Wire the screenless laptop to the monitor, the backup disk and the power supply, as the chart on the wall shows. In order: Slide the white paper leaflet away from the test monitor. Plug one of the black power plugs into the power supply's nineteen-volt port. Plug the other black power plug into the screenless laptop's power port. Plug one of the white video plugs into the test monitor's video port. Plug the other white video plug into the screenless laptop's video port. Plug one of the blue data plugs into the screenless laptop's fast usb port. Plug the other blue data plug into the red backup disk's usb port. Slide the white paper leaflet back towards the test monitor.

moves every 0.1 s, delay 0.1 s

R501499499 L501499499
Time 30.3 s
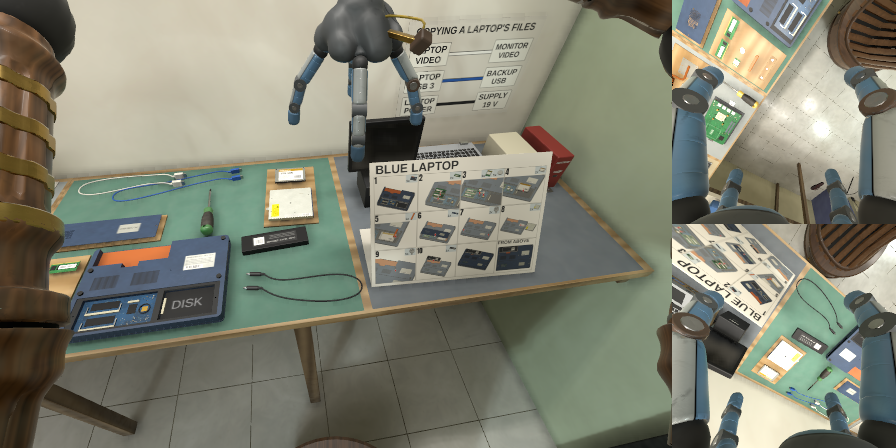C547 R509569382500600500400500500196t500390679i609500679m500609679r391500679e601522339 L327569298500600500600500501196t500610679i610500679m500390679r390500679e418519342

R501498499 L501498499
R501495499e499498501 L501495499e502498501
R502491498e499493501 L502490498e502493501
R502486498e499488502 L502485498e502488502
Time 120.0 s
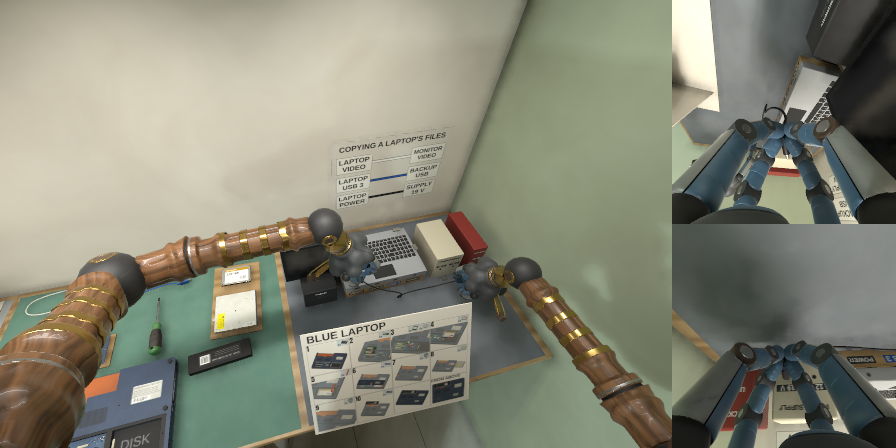C547 R607723394488588546418465546007t500487679i514500679m501514680r485499680e635649259 L520690382536591522409530528009t500513678i512500677m501485678r487501678e397623328

hold
hold
Rm495495497r510504495
R498499499497500499500m494495497
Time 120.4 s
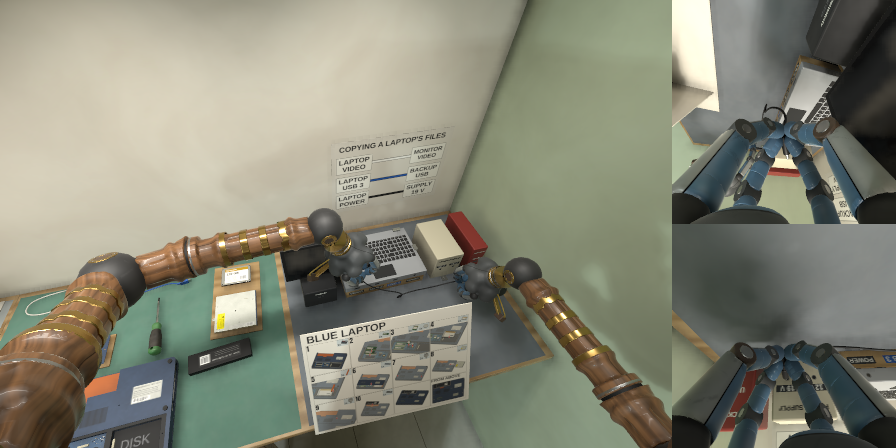C547 R607723393488588546418465546007t500487679i514500679m501514680r485499680e635649259 L520690382536591521409530528009t500513678i512500677m501485678r487501678e397623328

R497499500492501498500
R497498501492501498500r510504494
hold
R499498499499500500500m493494497r511504494
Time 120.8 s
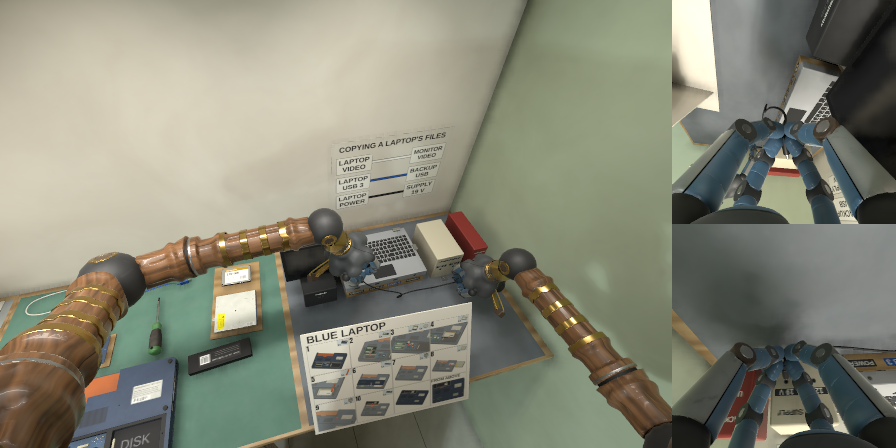C547 R606723394490592538418471549007t500487679i514500680m501514679r486500680e636647264 L520690382536591521409530528009t500513678i512500677m501485678r487501678e397623328

hold
hold
Rr511504494
Rm492494496
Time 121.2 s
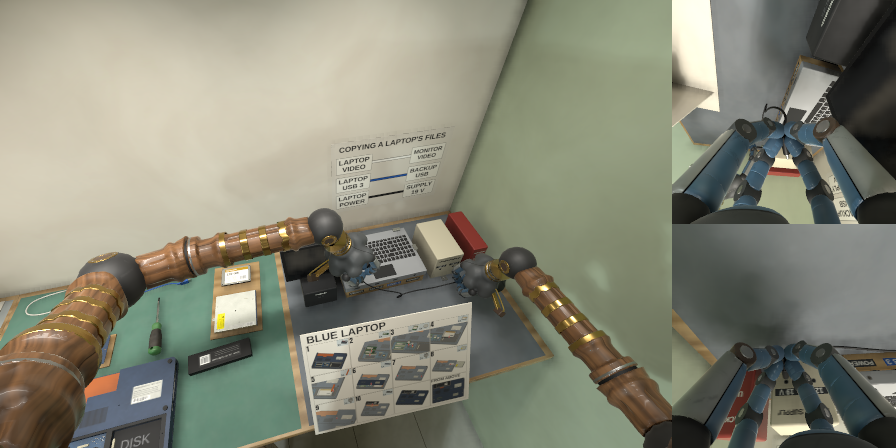C547 R606723393490592538418471550007t500487679i514500680m501514679r486499680e636646265 L520689382536591522409530528009t500513678i512500677m501485678r487501678e397623328

R499499500r512504493
R498498502m492493496
R498497503499499500500r512505493
R498497504
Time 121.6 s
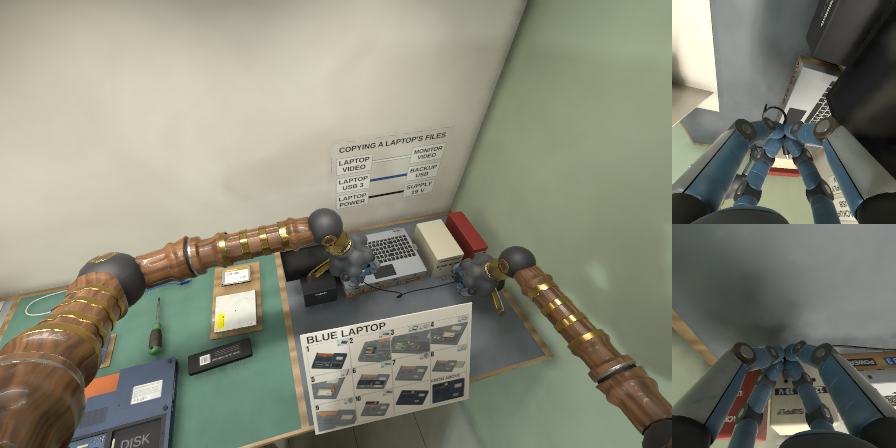C547 R606723394490592538418471549007t500487679i514500680m501514679r486499679e636646266 L520690382536591521409530528009t500513678i512500677m501485678r487501678e397623328

R499498505499500499500m491493496r512505493
R498499504
R498500503r513505493
R498500502m491492496
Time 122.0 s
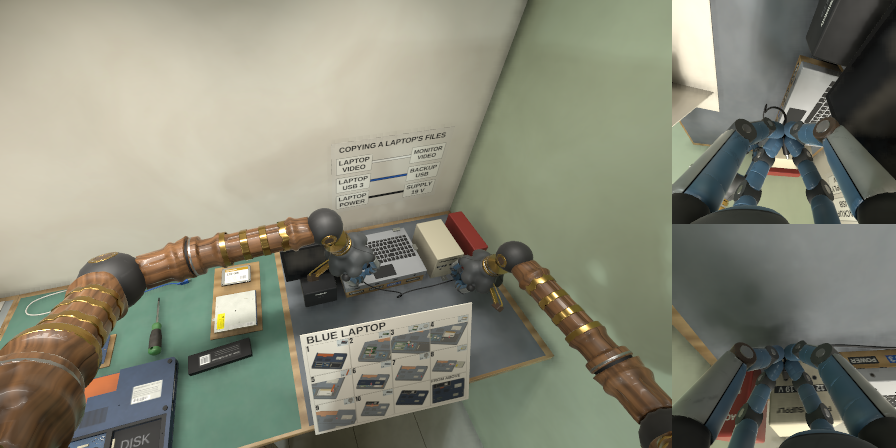C547 R606723396490593536418472550007t500487679i514500680m501513679r486499679e636645269 L520690382536591521409530528009t500513678i512500677m501485678r487501678e397623328

R498500503
R498501504m490493497
R497501505m489493497
R497499505r512507493
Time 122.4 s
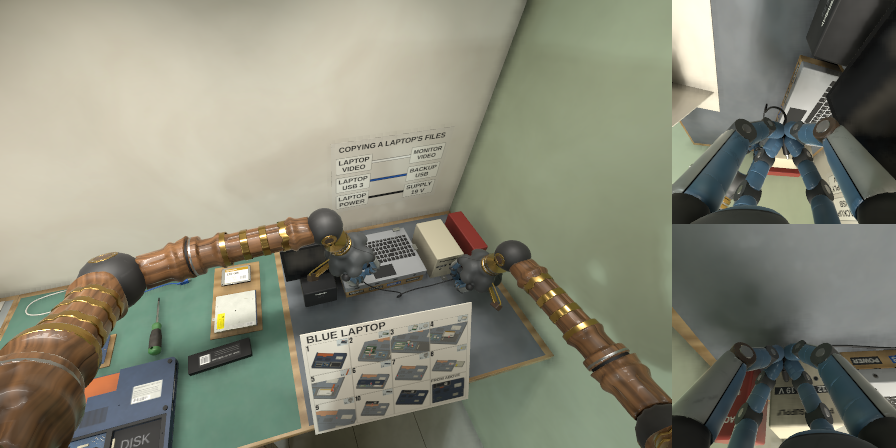C547 R606724398490593536418472550006t500487679i514499680m502512679r487498679e635645271 L519689382536591522409530528009t500513678i512500677m501485678r487501678e397623328

R497498505m488495497r512509493
R497497505
R497497505m487496497r512511493
Rm486497498
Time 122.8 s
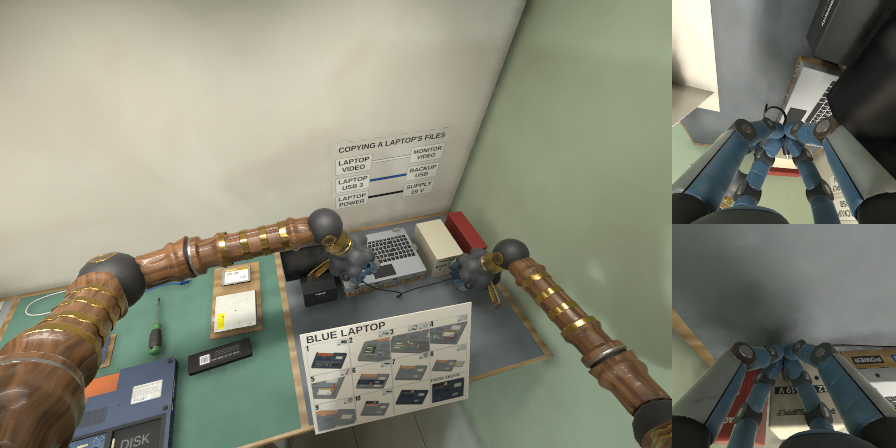C547 R605724399490593536418472550005t500486679i514498680m503510678r488496678e635645273 L519689382536591522409530528009t500513678i512500677m501485678r487501678e397623329

Rm485498498r511512494
Rr511513494
Rm484499499
Rm483499499r511514494
R496497503m483500499r511515494
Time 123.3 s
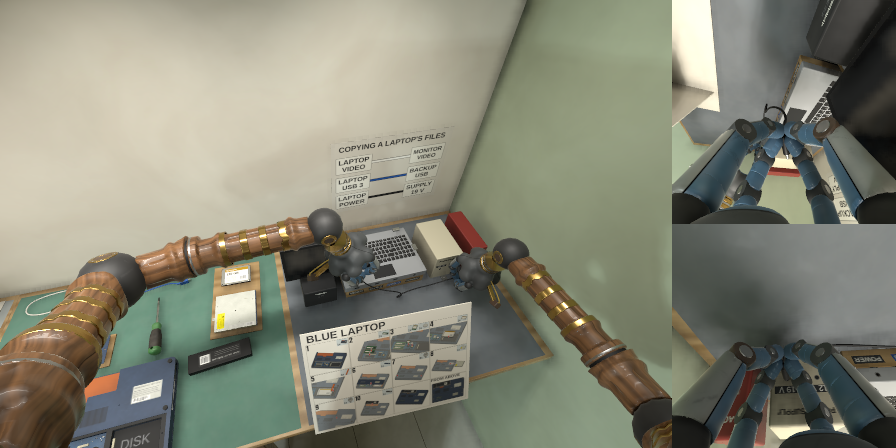C547 R605724399490593536418473550005t500486679i514498680m503510678r488497679e635645273 L519690382536591522409530528009t500513678i512500677m501485678r487501678e397623329

R495496503m482500499
R495496503r511516493
R495496503m481500499r510516493
R496497504
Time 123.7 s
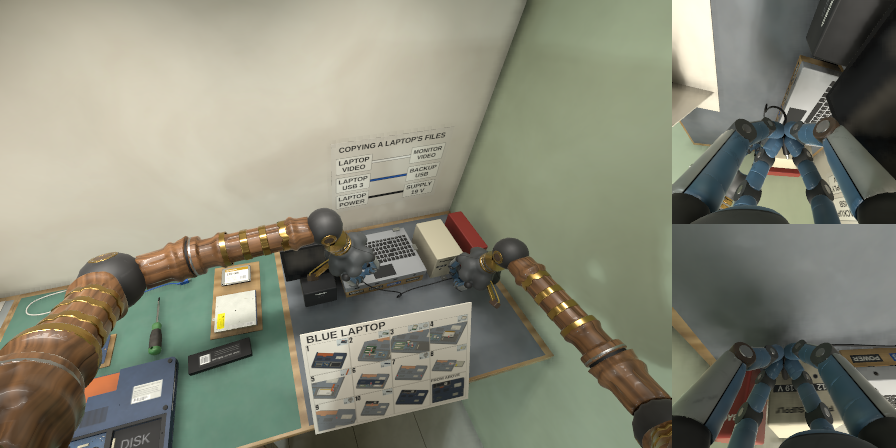C547 R605723399491593536418473550006t500486679i514499680m502511678r488497679e635645273 L519690382536591522409530528009t500513678i512500677m501485678r487501678e397623329

R496498505i498501499r510517494
Rm480500499r510517494
Ri497502498r509518493
Rr509518493
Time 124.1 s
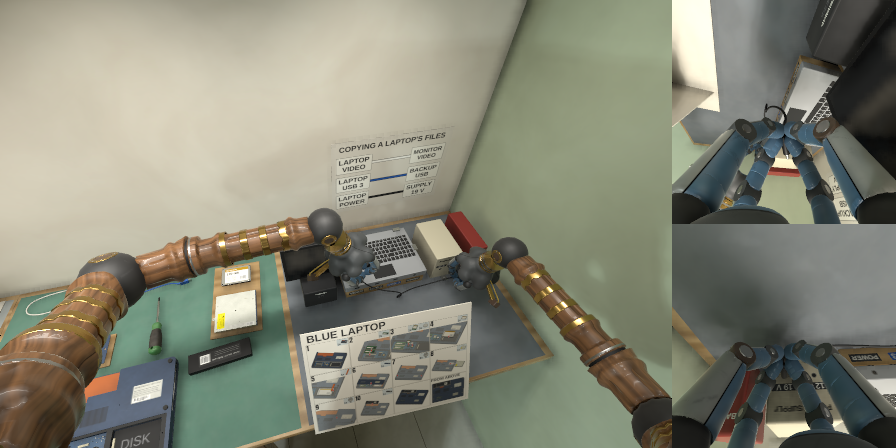C547 R604723399490593535418473550006t500486679i514499680m502512679r488497679e635645273 L519689382536591522409530528009t500513678i512500677m501485678r487501678e397623329

Rm479500498r509519493
Ri497501498
hold
hold
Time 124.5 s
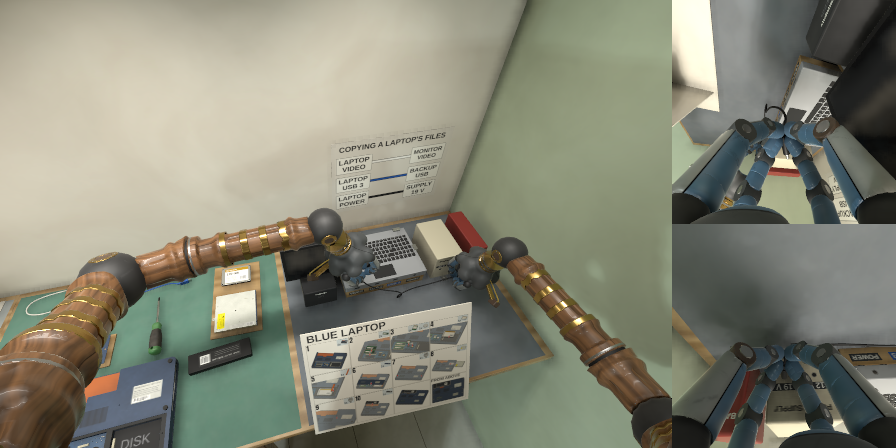C547 R604723399490593536418473550008t500487679i513501679m501514679r487499679e635645273 L519690382536591522409530528009t500513678i512500677m501485678r487501678e397623329

Ri497500499m480497498
hold
R497498504m480496497r510518494
Rr511518494
R497498504
R497498505i497500498r511518493
R496498506m479496496
R496498507
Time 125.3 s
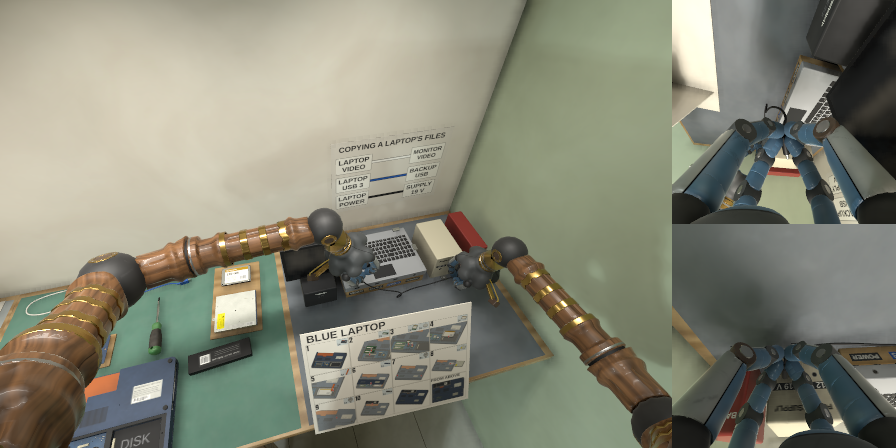C547 R604723400490593535418473550008t500487679i513500679m501514679r487499679e635644274 L519689382536591522409530528009t500513678i512500677m501485678r487501678e397623329

R496498508i496500498m479496496
R496498509m478496497r510519493
R495498510r510520493
R495498511m477497497
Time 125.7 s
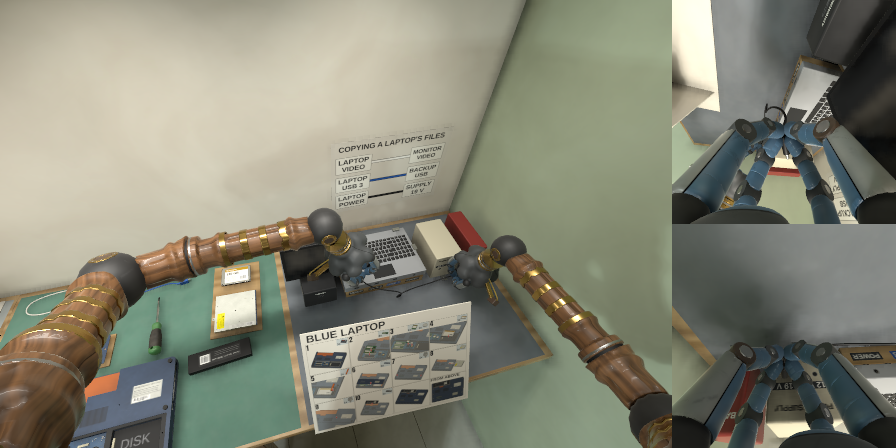C547 R604723401491593535418473550006t500486679i514498679m502512678r488498679e634644275 L519689383536591522409530528009t500513678i512500677m501485678r487501678e397623329

hold
Ri495503498m475499498r509522493
Rm474500498r509523493
Ri494504497r509524493
Ri494505497m473501498
Ri493505497r509525493
R496497506i493505497m472502499
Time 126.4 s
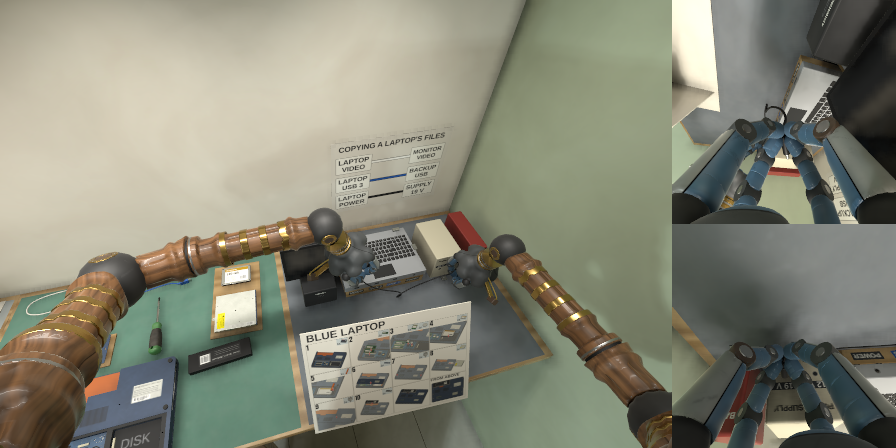C547 R604723402491593535418473550005t500486679i514498679m503510678r488497678e634644277 L519689383536591522409530528009t500513678i512500677m501485678r487501678e397623329

R497497503i493505497r508526493
R497498501i493505497m471502499
R498498499i493505496m472502498r509526492
R498498499r511525492
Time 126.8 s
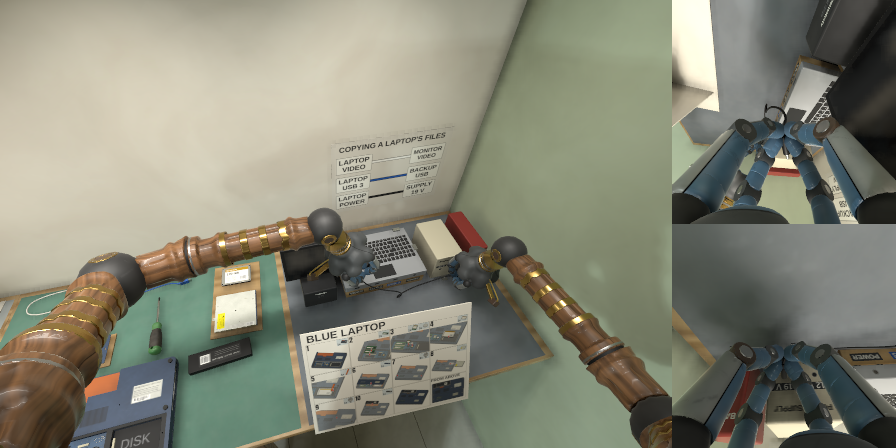C547 R604723400491593535418473550007t500487679i512501679m500513679r485499680e634645274 L519690383536591521409530528009t500513678i512500677m501485678r487501678e397623329

R498498500
R497497501i497500498r514522490
Rm477497496r515521490
Ri499498499m477496495r517520489
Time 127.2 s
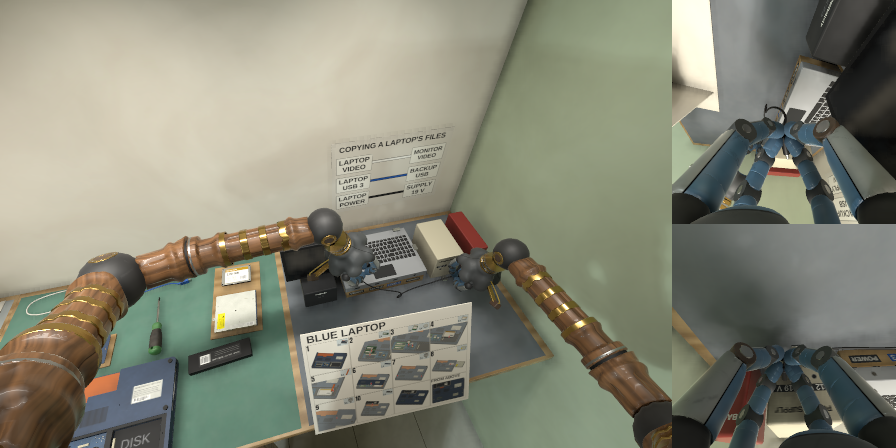C547 R605723398491593536418473550010t500487679i509504677m497517681r482503681e635645272 L519690382536591522409530528009t500513678i512500677m501485678r487501678e397623329

Ri500498500m478495495r517519489
Rt500497500i504497500m479497495r515518488
R496498504t500492500i511497501m479503495r509517489
R496498506t500488500i516498502m480508495r503517489
R497497505t500491500i513499502m480510496r502516490
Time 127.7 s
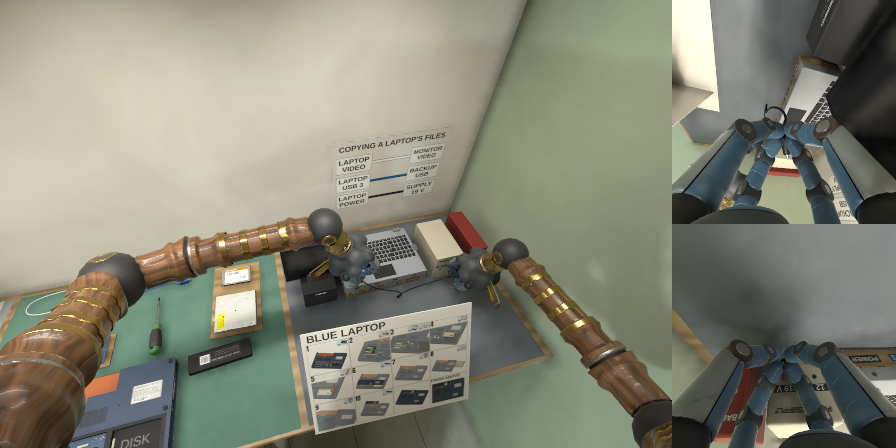C547 R605723398491593535418473550016t500482679i515500677m497517678r483503678e635645272 L519690382536591522409530528009t500513678i512500677m501485678r487501678e397623329

R497496503m481511498r500515492
R497496501m482512501r500514495
R497496501m483512502r500514497
R498496501m484512504r500513499
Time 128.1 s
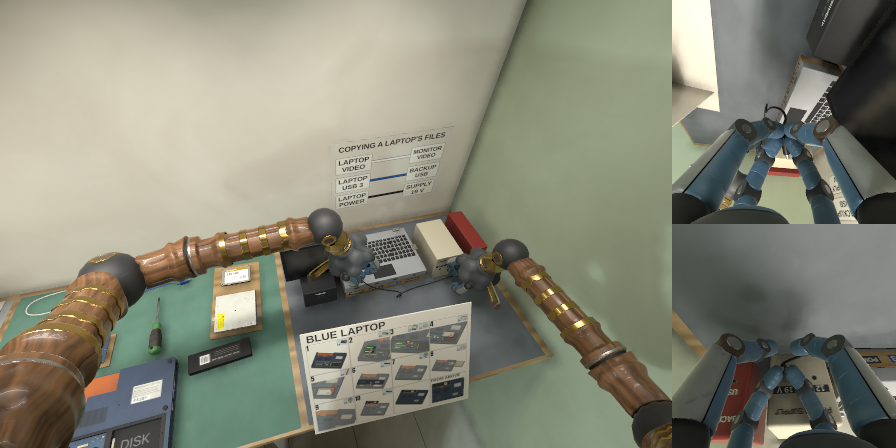C547 R605723398490593535418473550027t500475679i525500679m495521674r479506673e634645272 L519689382536591522409530528009t500513678i512500677m501485678r487501678e397623329

R498496501m484512504r500513500
Rm485512505r499512501
Rm486510504r499510501
Rm495503502r498510502
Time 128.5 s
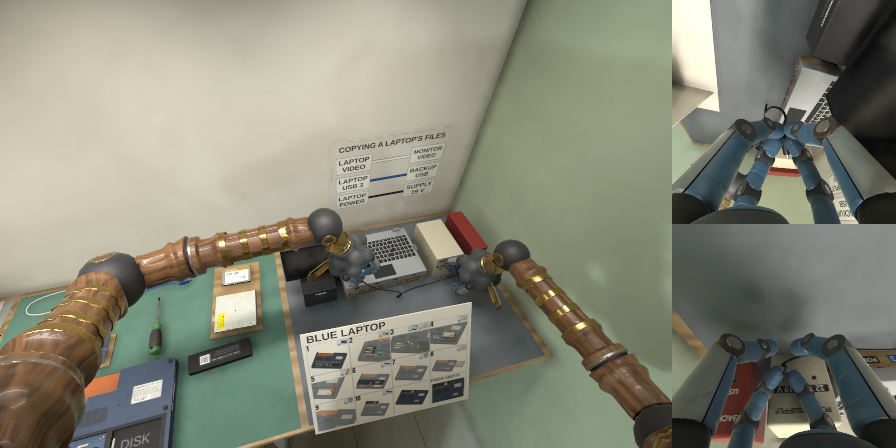C547 R605723398490593536418472550039t500475679i525500679m486534679r479507675e635645271 L519690382536591522409530528009t500513678i512500677m501485678r487501678e397623328

Rm500498501r496509503
Rt500496500i504500500m502499500r491508503
Rt500490500i509500500m503504499r482508503
Rt500486500i514500500m504510498r477503502
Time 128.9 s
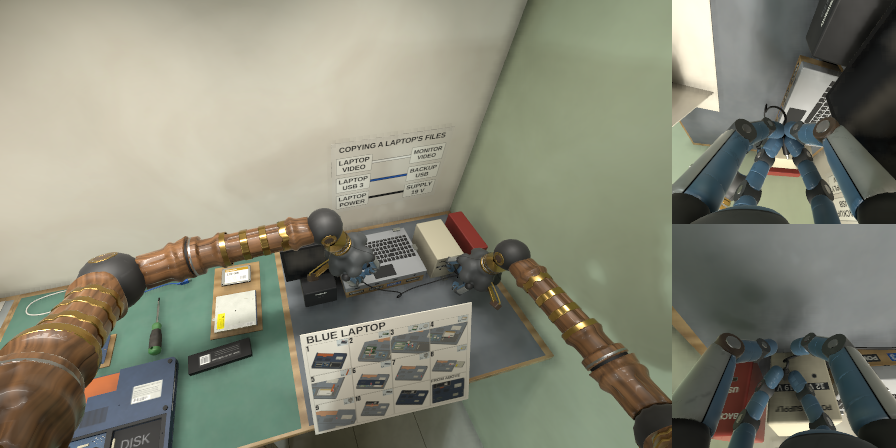C547 R605723398490593536418472550042t500473679i527500679m487534681r474511678e635645271 L519690382536591522409530528009t500513678i512500677m501485678r487501678e397623328

Rm504513498r481496501
Rm504513499r494491500
Rm503512500r502489500
Rm500510502
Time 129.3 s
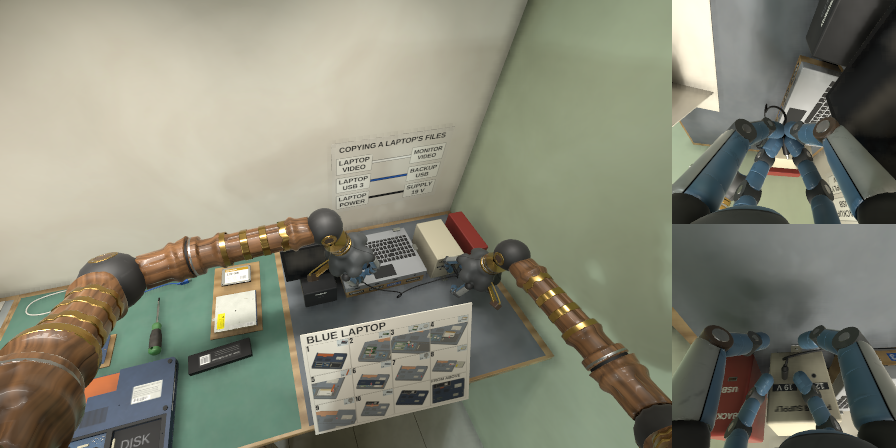C547 R605723398490593536418472549060t500460679i539500679m495540677r456507679e635645271 L519690382536591522409530528009t500513678i512500677m501485678r487501678e397623328

Rm501508502
Rm501507503
Rm502506503
Rm501505502
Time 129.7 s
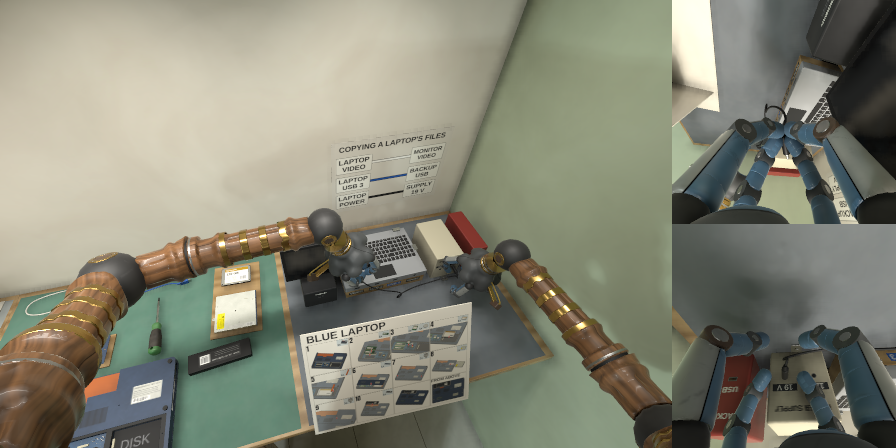C547 R605723398490593536418472549064t500460679i540500679m498543678r460501679e635645271 L519690382536591522409530528009t500513678i512500677m501485678r487501678e397623328

Rm501503502
Rm500502501
Rm500501501
Rm500500501
R499498499t500503500i497500500m500497500r503500500
R499490497t500505500i495500500m500493499r505500500 L501500497501501499500
R500481495t500505500m500492499r505500500e508493500 L503501495501501498500
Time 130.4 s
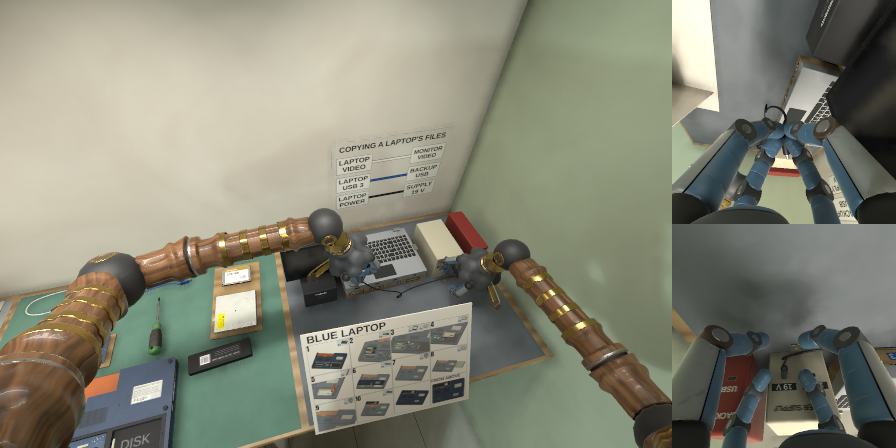C547 R605723398490593536418472549063t500461679i539500679m500543680r460500679e635645271 L520690382536591521409530528009t500513678i512500677m501485678r487501678e397623328

R501471492t500505500i495500500m500493499r505499500 L504502494501501498500
R500464491500499500500i496500500m500494500r505499500 L504502494501501497500
R493461491497495501500t500504499i495500498m500494498r506500498 L504502494502502497500
R483462493494489502500t500511495i485500493m500484493r516500493 L503502495
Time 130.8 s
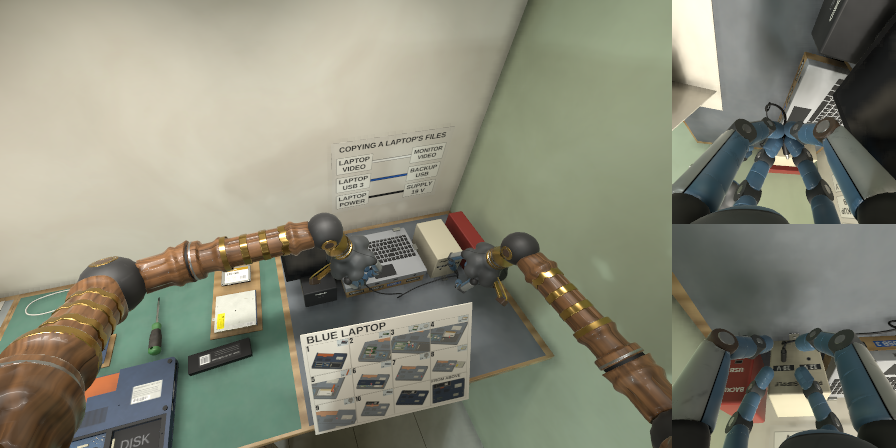C547 R605711395490592537417472549048t500467679i534500679m500535679r466500679e639642268 L522690380539589522410532530009t500513678i512500677m501485678r487501678e397625326

R470465496489480504500t500501500i499500500m500499500r500501500 L503502495501501498500
R460467498486472507500r496500502 L504502495501501497500
R453467500485468510500t500494503i507500504 L504502495501501497500
R451467500486468512500e491470558 L503502494501502497500
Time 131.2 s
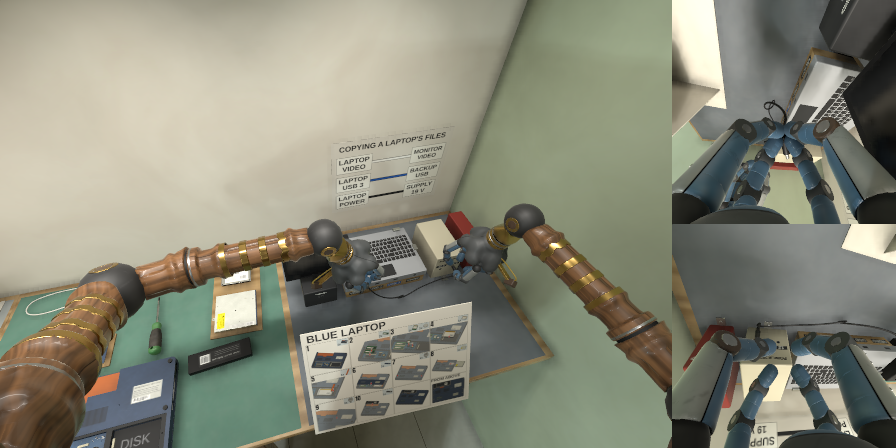C547 R593696393477596519408473529039t500471678i529500677m500529678r472500677e644631281 L524692379543588523412534532009t500513678i512500677m501485678r487501678e396627325

R450468499488468515500e483475556 L503501494502502497500
R450468498489468517500e476481553 L504501494502501498500
R450469499490470519500e469486552 L504502494501501498500
R450472498491472520500e464490548 L504502494501501497500
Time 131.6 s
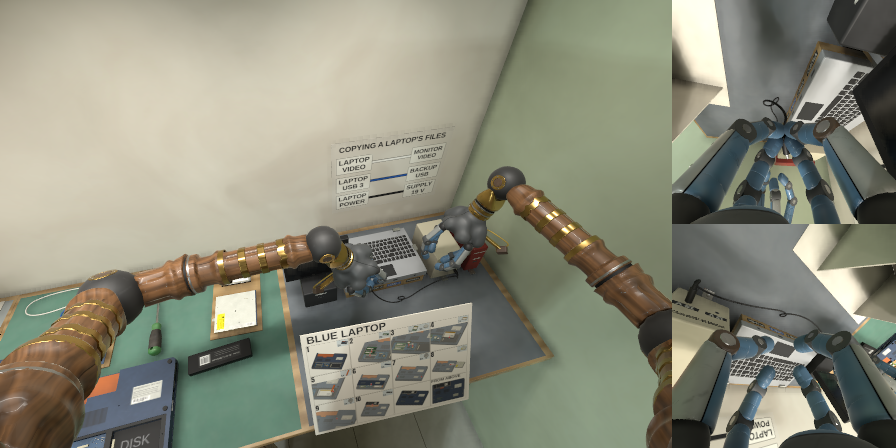C547 R572683391457589486411456491044t500468679i532500679m500532679r468500679e638621303 L526693376546586524414537535009t500513678i512500677m501485678r487501678e396630322

R451485493494477518500e465499536 L504502494502501497500
R453501487496483514500e468509523 L504502494502502498500
R463515483497491508500e476515509 L504502494501502498500
R475520484499497503500e486515500 L504501494501501497500
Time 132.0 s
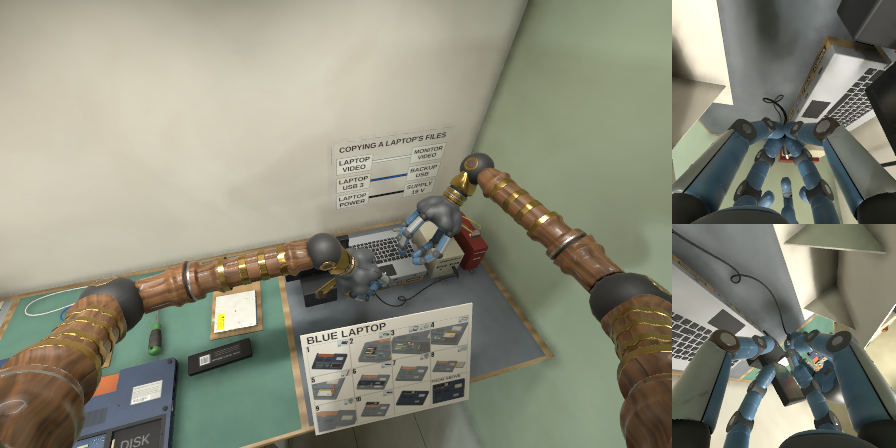C547 R551676387446574460432434468044t500468679i532500679m500532679r468500679e625620317 L529694374550583524416539538009t500513678i512500677m501485678r487501678e396632320

R488514490 L502501496
R496505496
hold
L499499499
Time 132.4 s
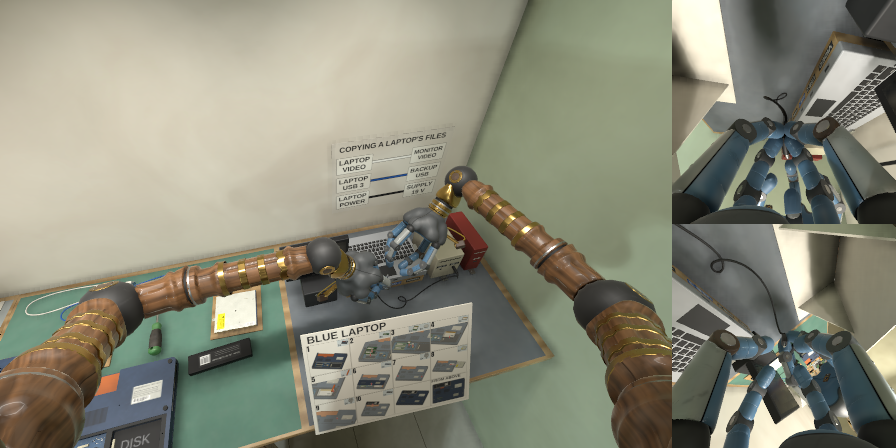C547 R544682384445572458435432467044t500468679i532500679m500532679r468500679e622625316 L530695373552582525417541539009t500513678i512500677m501485678r487501678e396633319

hold
R498499498500500500500t500503500i497500500m500497500r502500500
R494505495499499499500t500505500i495500500m500495500r505500500
R489512491499498498500t500505500i495500500
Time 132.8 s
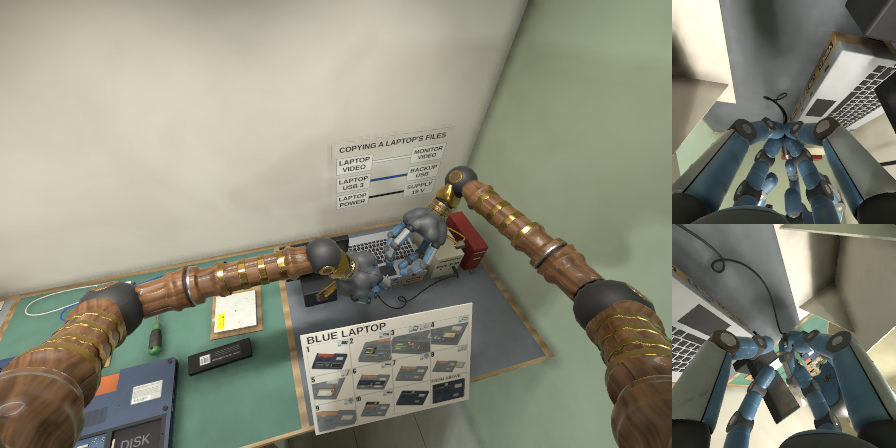C547 R544682383445572458435432467043t500469679i531500679m500531679r469500679e622625316 L530695373552582525417541539009t500513678i512500677m501485678r487501678e396633319

R485516489499498498500t500505500i495500500m500495500r505500500
R485516489499498499500t500504498i494500498m500495498r505500498
R488513490t500510495i485500493m500485493r514500493
R492509493t500500501i499500500m500499500r501500500
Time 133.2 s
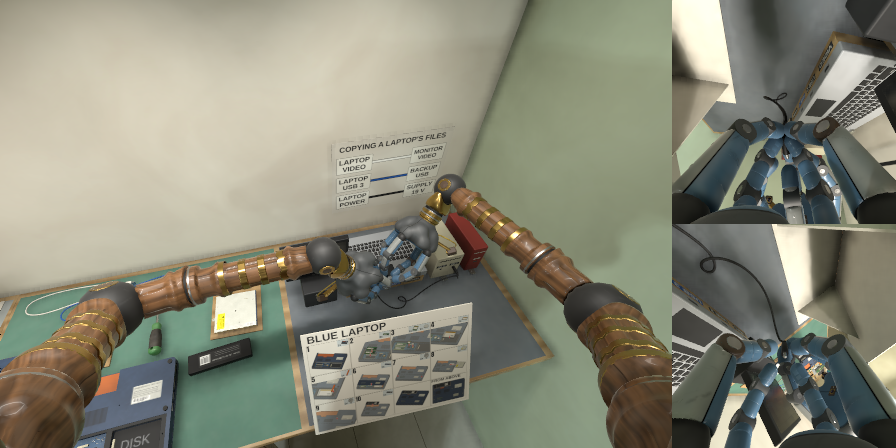C547 R539689380448573455434432467031t500475679i525500679m500525679r474500678e619628316 L530695373552582525417541539009t500513678i512500677m501485678r487501678e396633319

R496504496t500497502i504500502
Rr494500504
Rm499505503
Rm499504502
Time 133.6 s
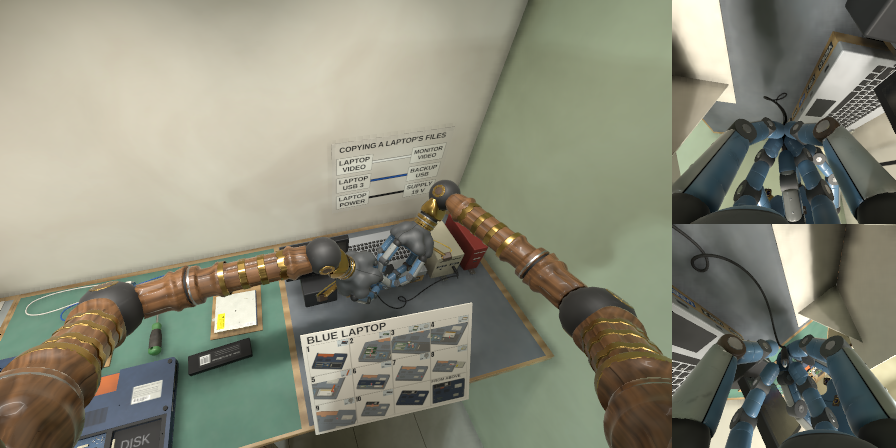C547 R537692378448573455434432467028t500475679i524500678m501523678r476500678e618630315 L530695373552582525417541539008t500513678i512500677m501485678r487501678e396633319

Rt500503500i498500500m499499501r502500500
Rt500509500i492500500m499492500r508500500
Rt500503499i498500499m500497498r502500499
Rt500506497i490500496m500489495r510500496
Rt500504500i496500500m500494499r504500500
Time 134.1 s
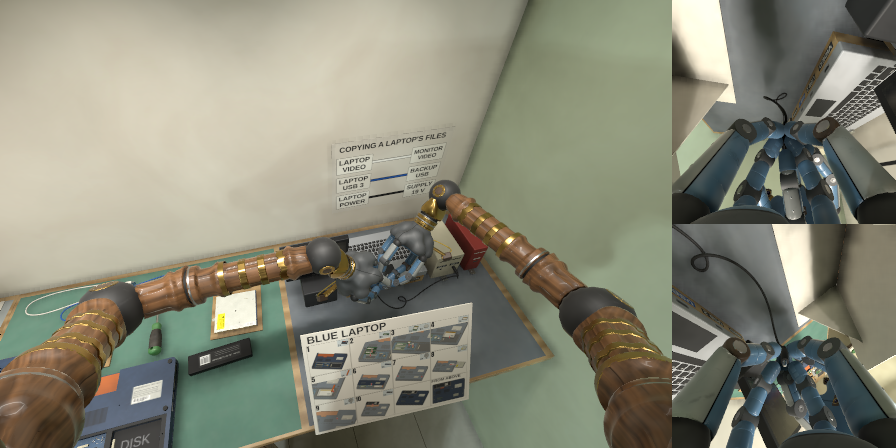C547 R537692378448573455434432467021t500481679i520500679m500521680r480500679e618630315 L530695373552582525417541539008t500513678i512500677m501485678r487501678e396633319

Rt500503501i498500501m499496501
Rt500502502i499500502m499497501r503501501
Rt500501499i498500499m499496498r503501498
Rt500508496i489500494m499487493r512501493
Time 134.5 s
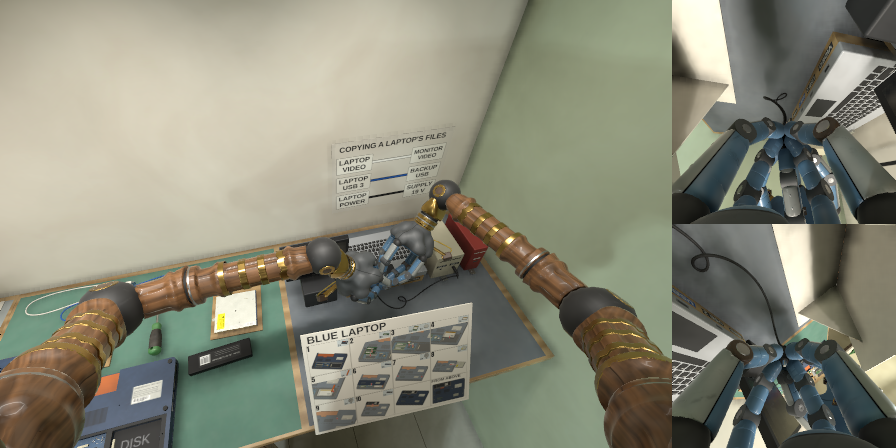C547 R537692378448573455434432467014t500484679i517500679m501517680r483499679e618630315 L530695373552582525417541539008t500513678i512500677m501485678r487502678e396633319

Rt500501500i499500500m498497499r502501499
Rt500505498i493500497m498492496r507501497
Rt500509495i487500493m499486492r513501493
Rt500512492i483500489m499482489r518501489
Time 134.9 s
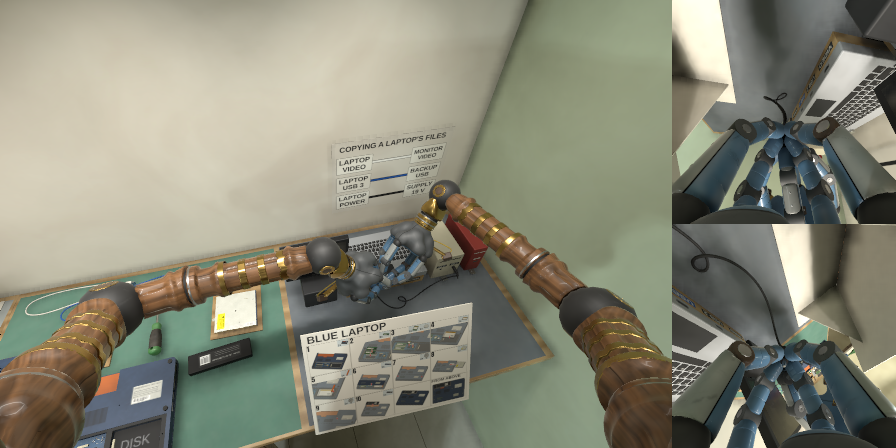C547 R537692378448573455434432467008t500487678i514500678m501514678r486499677e618630315 L530695373552582525417541539008t500513678i512500677m501486678r487502678e396633319

Rt500511493r517501490
Ri484500490
Rt500511494i483500490m499482489r517501490
hold
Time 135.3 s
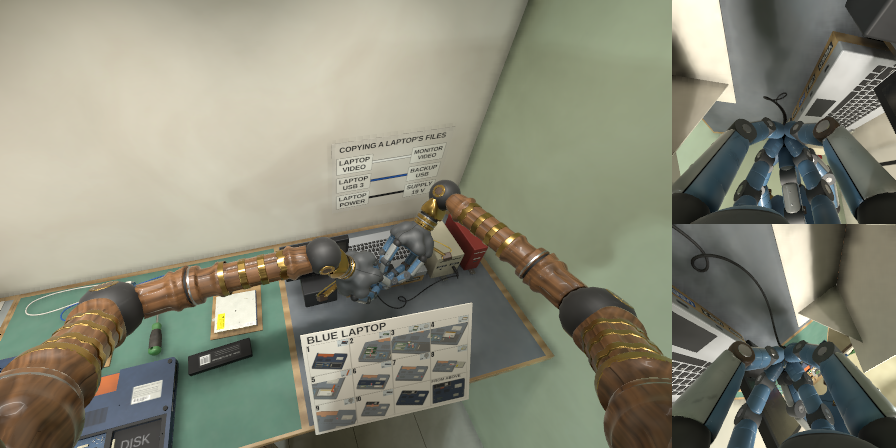C547 R537692378448573455434432467006t500488677i513500677m502513677r488499677e618630315 L530695373552582525417541539008t500513678i512500677m501485678r487502678e396633319

Rt500512493i482500489m499481488r518501489 Lt500500499i500500499
L499500498t500502500i502500500m499500499r499498499
Rm499482489 L498501498t500507500i508500501m499495500r494498500
L498502498t500509501i511500502m499491501r490498501
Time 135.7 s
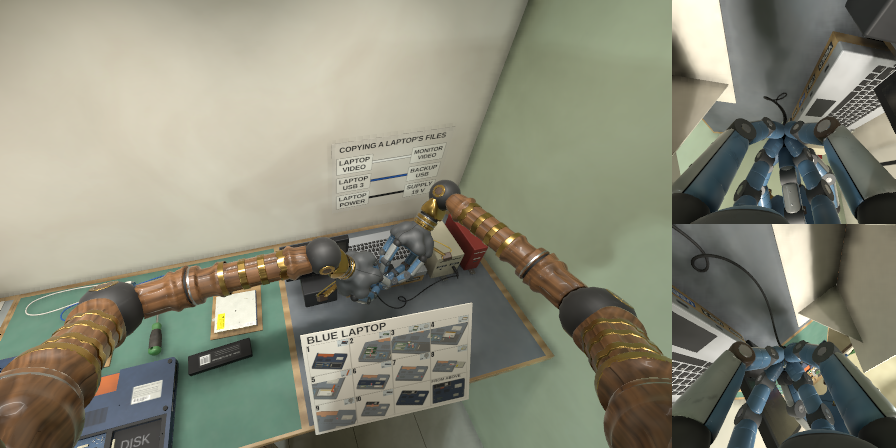C547 R537692378448573455434432467005t500488677i513500677m502513677r488499677e618630315 L530695373552582525417541539009t500514678i512500677m501485678r486502678e396633319

L498502498t500508501r490499501
L497501497i506500501r491499502
L497501497r492499502
L499502498502497498500r494499502
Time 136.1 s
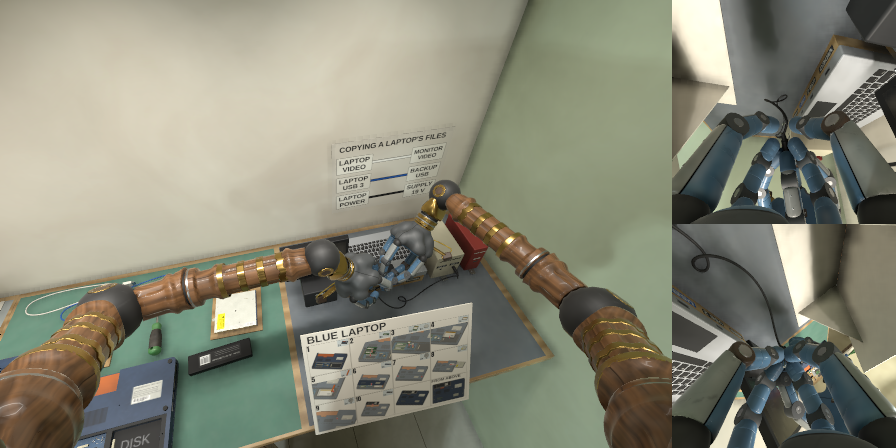C547 R537692378448573455434432467005t500488677i513500677m502513677r488498677e618630315 L529696372552582525417541539027t500523679i523500679m500477679r478501678e395634318

L500503498504494496500r495499502
Rt500511493i483500489m499483489r517501489 L500505496505491493500
L499506496506489491500r497498501
L500506496507489489500r499499501
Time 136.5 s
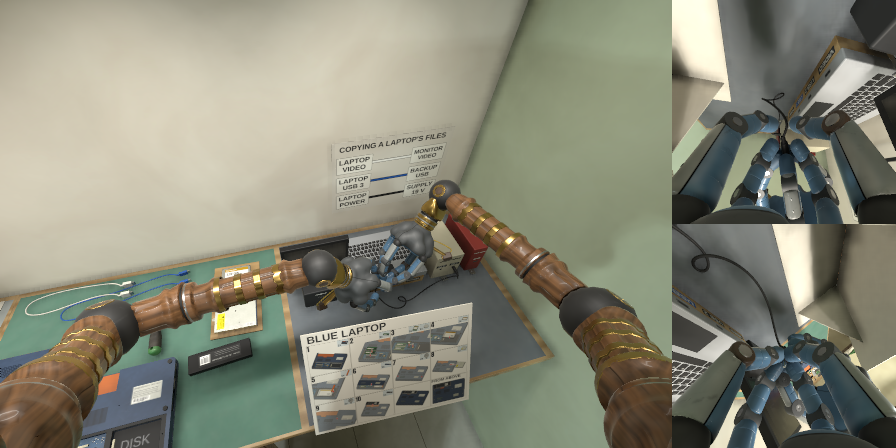C547 R537692378448573455434432467005t500488677i513500677m502513677r488499677e618630315 L529697372554577533417544534028t500524679i524500679m500476679r473500679e394641310

L500506497508489489500r502500500
L500504497506490491500r504501499
L501503497504493493500
L501502498503496496500
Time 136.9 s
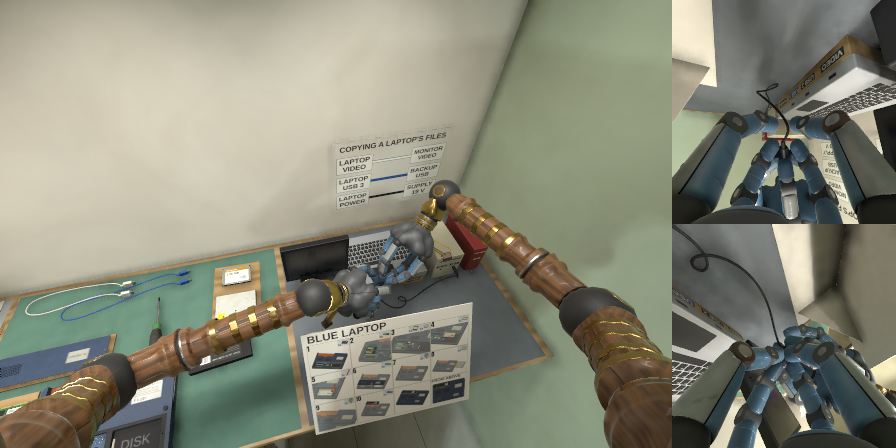C547 R537692378448573455434432467005t500488677i513500677m502513677r488499677e618630316 L529699372559565548419554526028t500524679i524500679m500476679r474500680e395655291

hold
L499499499
hold
hold
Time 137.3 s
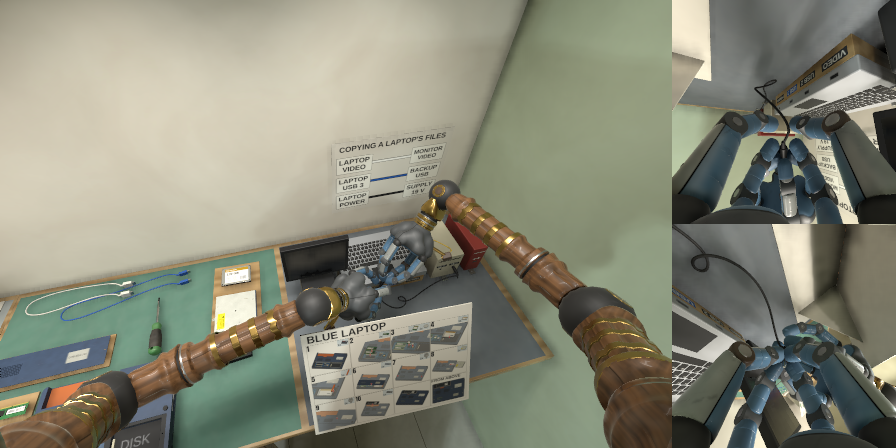C547 R537692378448573455434432467005t500488677i513500677m502513677r488499677e617630316 L530700372559562552420556524028t500524679i524500679m500476679r476500679e396658286

Rt500512493i482500489m499482489r518501489
hold
L500499498
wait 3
L499499498500498501500t500494500i494500500m500506500r506500500
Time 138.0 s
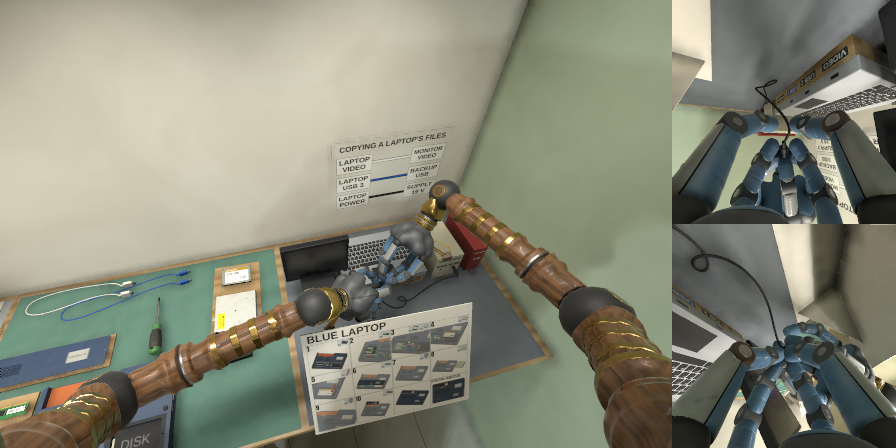C547 R537692378448573455434432467005t500488677i513500677m502513677r488499677e618630316 L530700371559562552420556524028t500524679i524500679m500476679r476500679e396658286

L498499498499496501500t500489500i489500500m500511500r511500500
L499498499t500497499i495500498m500505498r505500498
L501498500t500499499i498500499m500502499r502500499
L501498501t500496500i496500500r504500500
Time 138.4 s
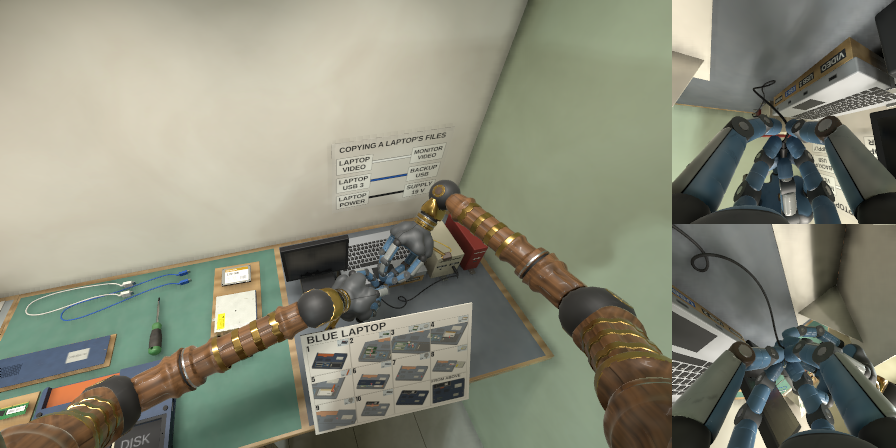C547 R537692378448573455434432467005t500488677i513500677m502513677r488499677e617630316 L530699371557563553419555521014t500516679i516500679m500483679r483500679e398660285

Ri483500489m499483490r517501489 L500497501t500495499i495500499m500506499r505500499
L500497500m500506498r506500498
L500497500t500496498i496500498m499507498r505500497
hold
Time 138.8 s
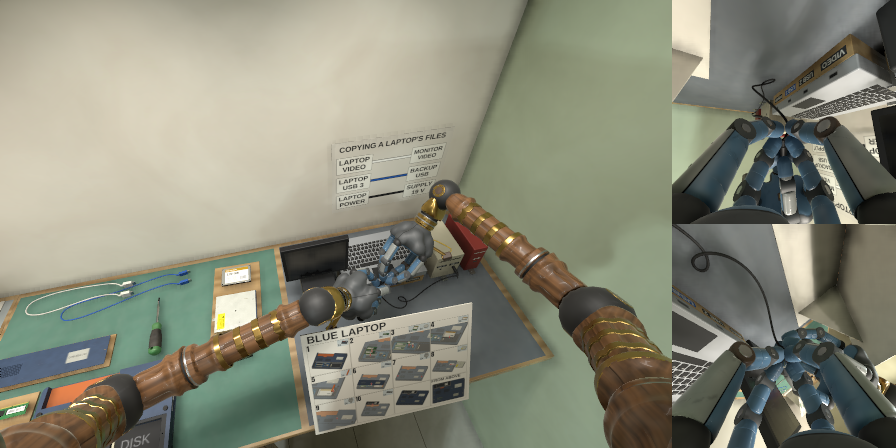C547 R537692378448573455434432467005t500488677i513500677m502513677r488499677e618630316 L530699372557563553419555521012t500516679i512500678m501484679r485501679e398660285

hold
L500499499t500494497i497500498m498506497r505499497
Li496500498m498507497r507498497
Lt500495497
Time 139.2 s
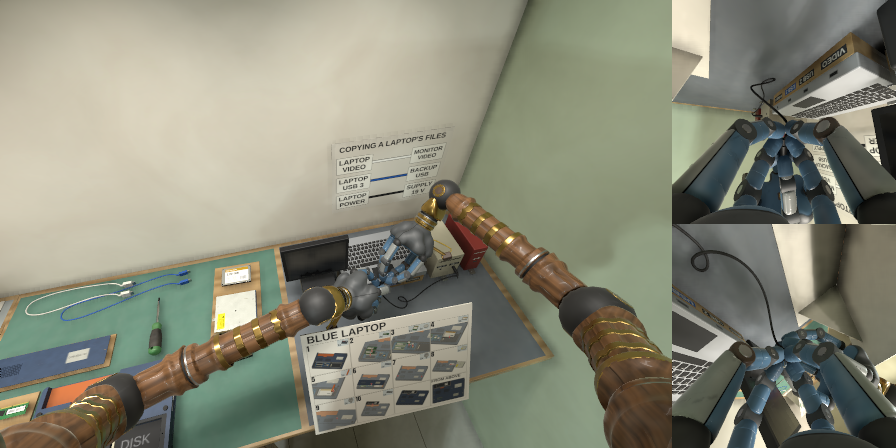C547 R537692378448573455434432467005t500488677i513500677m502513677r488499677e618630316 L530699372557563553419555521009t500515679i511500677m502486678r486502678e398660285

Lm498507497
Lt500497498i498500499m498505497r505498497
Lt500498499i499500500m498504498r503498498
Rt500509494i487500492m500487492r513500492
Rt500503499i495500498m500495498r505500498
Rt500499500i501500500m500501500r499500500 Lr504498498
Rt500499500i501500500m500501500r499500500
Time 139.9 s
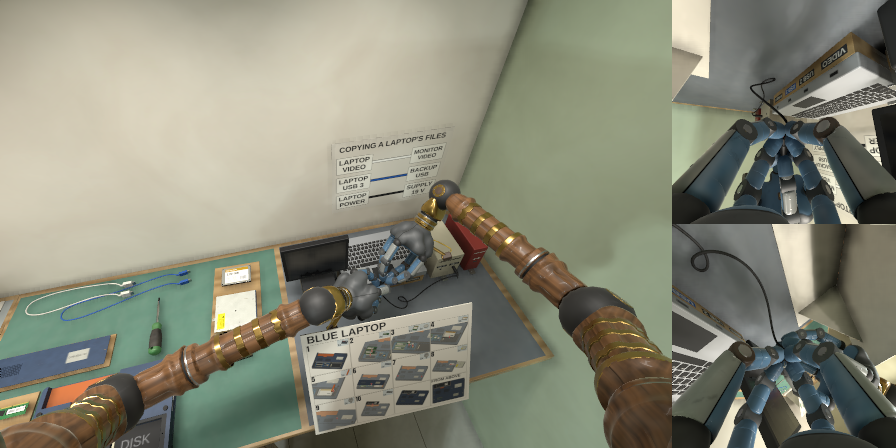C547 R537692378448573455434432467007t500487678i513500677m502514678r487499677e618630316 L530699372557563553419555521008t500514678i511500677m502486679r486502678e398660285

Rt500498499i502500499m500502499r498500499 Lt500497498i498500498m498506497r505498497
Rt500498499i502500499m500502499r498500499 Lt500497499i499500499m498505498r504498498
Rt500493500i506500500m500506500r494500500
Rt500491501i509500501m499509501r490501501
